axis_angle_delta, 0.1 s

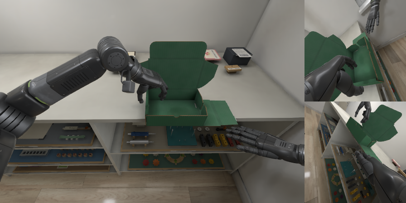R 367 -361 781, 15 15 -98, 70 68 22, 30, tips 56 104 74, 27 144 97, 4 153 102, -17 145 97, -40 123 85. L 525 1 922, 12 3 -99, -29 96 0, 62, tips 15 -8 124, 24 -86 125, 6 -85 125, -10 -40 66, -22 -39 59. Base. Head 0 36. Camera 158 -2 1273, 71 0 -71, 0 -100 0

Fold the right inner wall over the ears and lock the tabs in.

right position: 0.0 0.0 -0.5; rotation: 0.76 -0.64 0.04 0.7; gripper: 2.9; thumb: 0.0 0.0 0.1; index: 0.0 0.0 0.0; middle: 0.1 0.0 0.0; ring: 0.0 0.0 0.0; little: 0.0 0.0 0.0
left position: -0.2 -0.7 0.3; rotation: 0.00 0.54 0.84 10.3; gripper: 6.2; thumb: 0.0 0.0 0.0; index: 0.0 0.0 0.0; middle: 0.0 0.0 0.1; ring: 0.0 0.0 -0.1; little: 0.0 0.0 0.0
base: 0.0 0.0 0.0
head: 0.1 0.0
